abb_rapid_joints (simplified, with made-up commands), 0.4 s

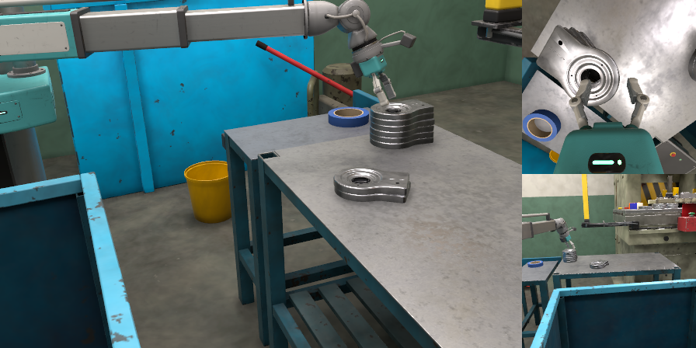R joints -70 195 232 -13 -68 30, 420 910 110, 32 29 -90, 67 -74 0, 51. Torso joints 380. Camera 1402 253 440, -87 31 -39, 36 93 -6
MoveAbsJ [-70.2,195.4,232.0,-12.8,-67.6,30.4], v10, fine, tool0;
g_MoveTo 50.9;
Set_torso [380.1];

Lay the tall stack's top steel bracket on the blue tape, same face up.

Set_torso [346.2];
